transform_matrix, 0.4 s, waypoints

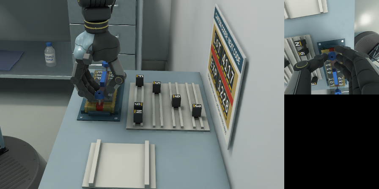R 679 131 76, 0 0 -100, -88 -47 0, 23, tips 0 -23 174, 30 17 176, 0 24 178, -30 19 177. Base. Camera 1296 -446 572, -54 66 -52, 77 64 2
matrix: 0.467 -0.884 0.000 0.679 -0.884 -0.467 0.000 0.131 0.001 0.000 -1.000 0.076; gripper: 0.023; thumb: 0.000 -0.023 0.174; index: 0.030 0.017 0.176; middle: 0.000 0.024 0.178; ring: -0.030 0.019 0.177
base: 0.000 0.000 0.000

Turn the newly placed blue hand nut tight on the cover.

matrix: -0.251 -0.968 0.000 0.680 -0.968 0.251 0.000 0.130 0.000 0.000 -1.000 0.076; gripper: 0.008; thumb: 0.000 -0.018 0.173; index: 0.030 0.016 0.176; middle: 0.000 0.014 0.176; ring: -0.030 0.018 0.177
